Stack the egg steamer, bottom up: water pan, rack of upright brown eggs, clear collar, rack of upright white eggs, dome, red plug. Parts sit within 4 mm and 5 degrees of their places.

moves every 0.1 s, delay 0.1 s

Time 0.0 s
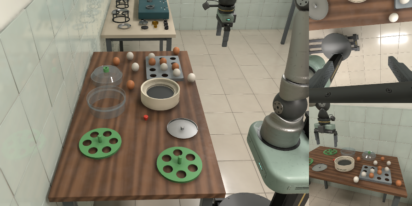C536 R575632556500600500496500600110e620561478

hold
B500499497
B500496488
B500493475
B500489463
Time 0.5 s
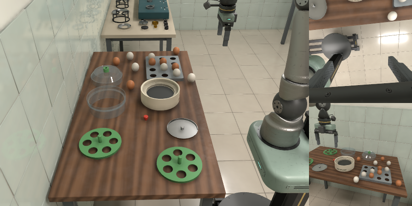C536 R577632558500600500499500600110e620561479

B501486452
B501483443
B501481436
B503480430
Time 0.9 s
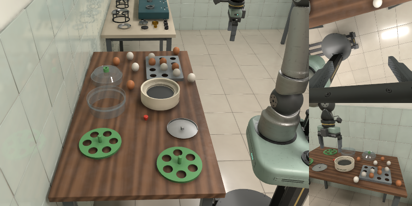C536 R592632573500600500514500599110e622561487

B505480427
B506480425
B506481425
B507483429
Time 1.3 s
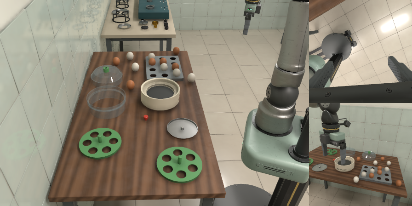C536 R611632588500600500534500594110e625561499

B507485434
B507487440
B507489448
B505492458
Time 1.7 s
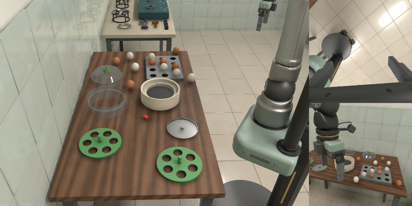C536 R635632599500600500554500584110e628561509

B504495470
B503497482
hold
hold
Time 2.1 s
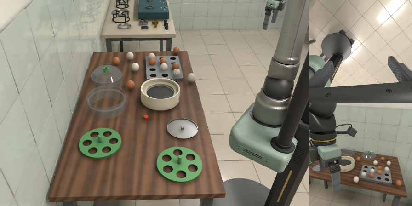C536 R644632601500600500561500579110e629561513

hold
hold
hold
R499500500500500500460
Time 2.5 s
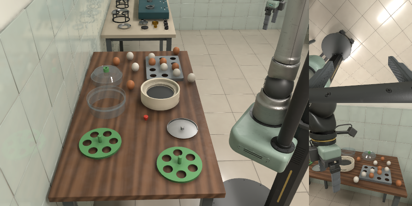C536 R644632601500600500561500579110e629561513

R493502500500500500460
R484506500500500500460
R471511499500498500469
R460515497500496500500
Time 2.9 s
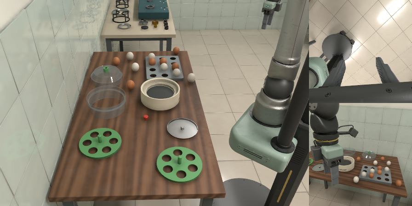C536 R639634601500600500561500580046e629561512

R453517496500495500500
R451519494500493500500
R451520493500492500500
R451520491500492500500
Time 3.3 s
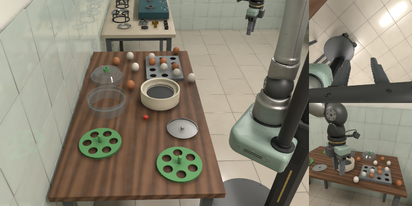C536 R618642598500600500553500585040e626561511

R451520489500492501500
R452520486500492501500
R454521484500492500500
R455522482500492500500
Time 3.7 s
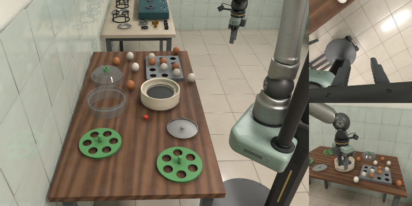C536 R596651592500600500542500591040e624561512

R456521480500492501500
R456521478500492501500
R458522475500492500500
R460522473500492500500
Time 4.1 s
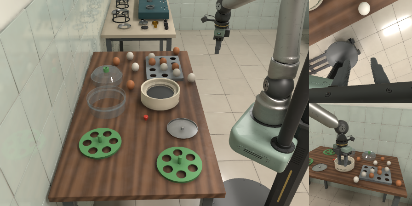C536 R577661582500600500530500595040e622561514

R462522470500492501500
R464523467500492501500
R466522466500492500500
R467522464500492500500
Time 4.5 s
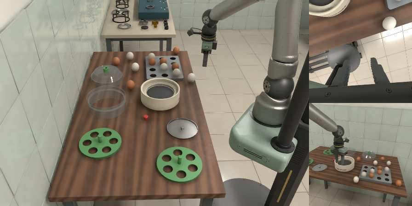C536 R563669570500600500520500598040e618562518

R469522462500492500500e490504512
R472521460499492500500e489504513
R474521459499492501500e486504510
R476521457500492501500e483505508
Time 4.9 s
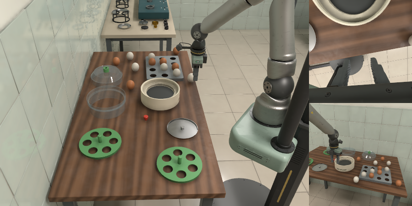C536 R548680551500600500506500600040e613564523

R478521455500492500500
R480520455500492500500
R482520454500492500500
R484519453500492501500
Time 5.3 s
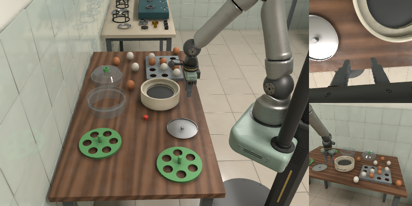C536 R539690530500600501494499600040e604566526

R486519452499492501500
R488519452499492500500
R489518454500494500500
R491516457500496500500
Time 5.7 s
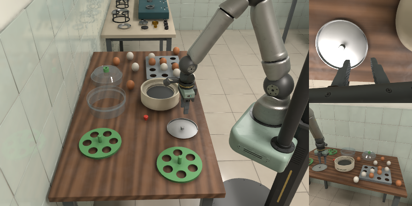C536 R534698509500600500482500598040e592570525

R494511467
R496507480
R498503491
hold
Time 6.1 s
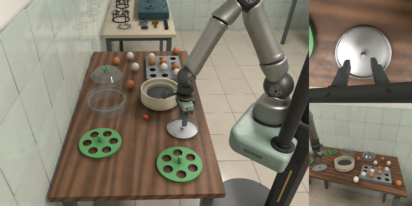C536 R531703496500600500479500598040e583573520

hold
R501505502
R501512504
R501520506
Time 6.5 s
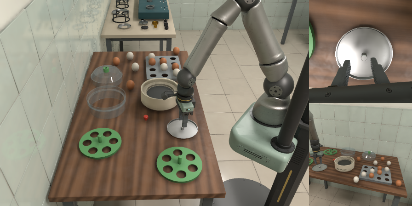C536 R532704497500600500480500598040e582574520

R501524507
R500521504
R500514501
R500507500
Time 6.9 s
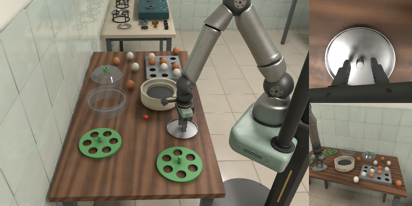C536 R532714499500600500479500598040e575578521

hold
hold
R500500500500499500473
hold
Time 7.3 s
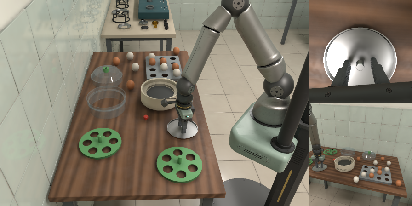C536 R532715499500600500479500598037e574579521

R500500500500500500500
hold
hold
R500500500500500500497
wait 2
R500494500e505498504
R500486501
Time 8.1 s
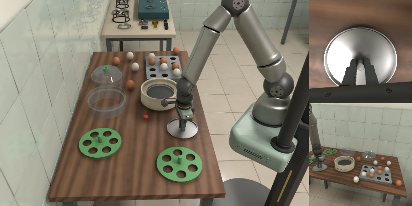C536 R532715499500600500479500598015e574579521

R499473504
R497463507
R494460515
R490462524
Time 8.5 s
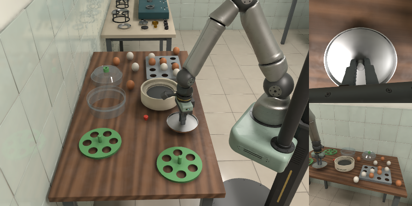C536 R531703500500600500479500598015e583574523

R486468533
R484477539
R482486543
R481492545
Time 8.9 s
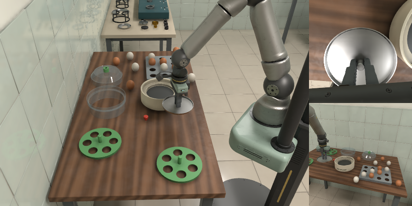C536 R525689514500600500479500598015e592571526

R481496546
R481499545
R482502546e492515526
R482504545
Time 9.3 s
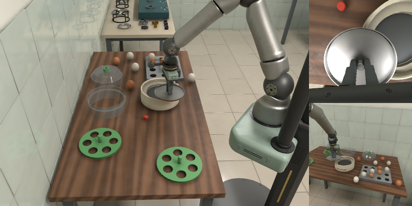C536 R516687534500600500479500598015e589575535

R483507542
R485510536
R490511524
R495510512
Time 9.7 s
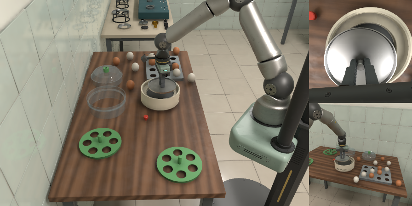C536 R508690552500600500479500598015e584583546

R498506504
hold
R500500499
hold
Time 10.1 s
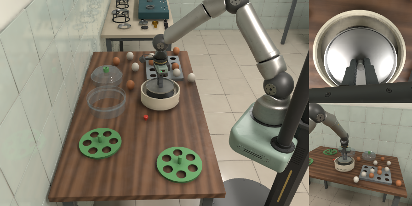C536 R507693555500600500479500598015e582585548

hold
hold
R501508499
R501516499
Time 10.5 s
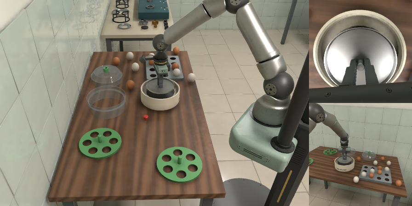C536 R507693555500600500479500598015e582585548

R500518499
R500517499
R500513500
R500508500
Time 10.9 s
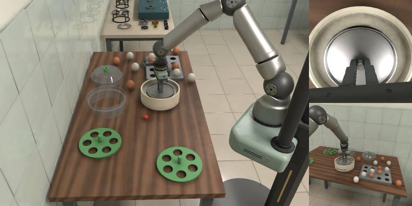C536 R507701555500600500479500598015e580588549

R500504499
R500503500500500500515
hold
hold
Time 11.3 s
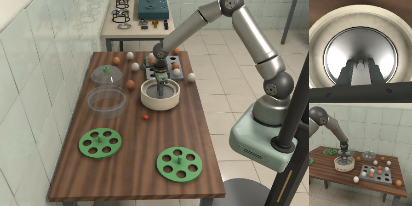C536 R507703555500600500479500598030e578589550

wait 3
R500493500
R499484498
R492477490500501501500
R484475481500501501512
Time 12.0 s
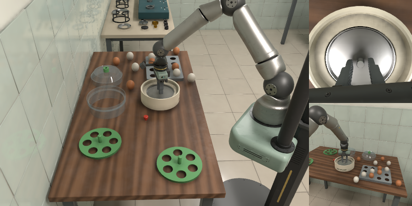C536 R507701555500600500479500598030e580588549

R475479471500502501500
R468487463500502501500e483504487
R465494459500502502500
R464498459499503503500
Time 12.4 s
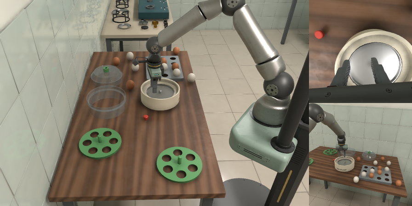C536 R499691545498600500481500598042e576586543

R464500459499503503500
R465502459500503502500
R465502459500503502500
R465502459500503503500
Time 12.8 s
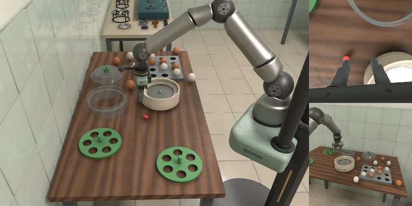C536 R483690526495600499485500599042e565591534

R465503459500503503500
R465502458500502503500
R465503460500502502500e474524478
R465504460500503502500
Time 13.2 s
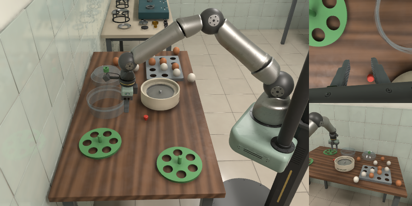C536 R468691507492600499490500599042e553599524

R464505459499503503500
R465506459500503503500
R467509462500502503500
R471512466500502502500
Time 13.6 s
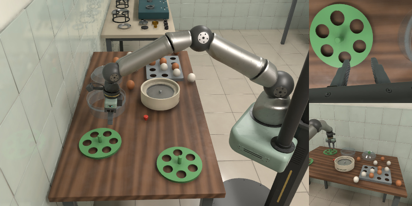C536 R451694486488599499495500600042e542612511

R480513477
R489512487500500501500
R496506496
hold
